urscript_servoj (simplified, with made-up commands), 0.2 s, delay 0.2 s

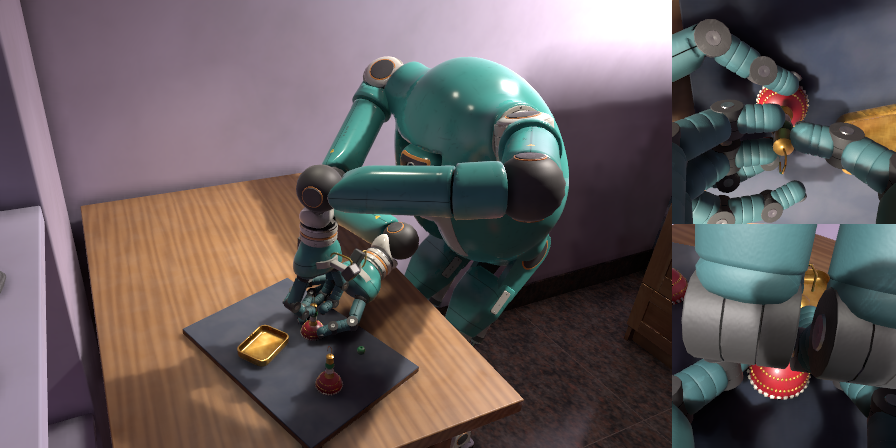R joints 84 -5 -67 77 -20 -80 155, 541 250 36, 91 24 -33, 32 -92 22, 46, tips 0 -24 144, 12 57 147, -12 22 148. L joints 112 74 -85 99 -83 80 65, 541 255 61, 1 0 -100, 96 28 1, 4, tips 0 12 130, 12 -8 130, -12 -10 131. Torso joints 373. Base. Camera 902 923 663, -44 -75 -49, -87 49 4
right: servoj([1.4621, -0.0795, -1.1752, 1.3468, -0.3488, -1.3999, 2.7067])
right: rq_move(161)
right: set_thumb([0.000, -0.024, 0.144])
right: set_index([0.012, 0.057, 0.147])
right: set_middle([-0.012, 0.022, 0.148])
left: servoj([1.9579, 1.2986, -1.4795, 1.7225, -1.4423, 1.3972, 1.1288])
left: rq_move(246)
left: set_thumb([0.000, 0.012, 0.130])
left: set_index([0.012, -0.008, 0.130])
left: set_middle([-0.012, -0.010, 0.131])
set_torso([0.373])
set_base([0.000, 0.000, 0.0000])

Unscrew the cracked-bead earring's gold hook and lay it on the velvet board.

right: servoj([1.4624, -0.0780, -1.1746, 1.3480, -0.3481, -1.4017, 2.7056])
right: rq_move(193)
right: set_thumb([0.000, -0.020, 0.144])
right: set_index([0.012, 0.058, 0.146])
right: set_middle([-0.012, 0.016, 0.146])
left: servoj([1.9621, 1.3066, -1.4876, 1.7417, -1.4437, 1.3863, 1.7856])
left: rq_move(252)
left: set_thumb([0.000, 0.011, 0.129])
left: set_middle([-0.012, -0.007, 0.130])
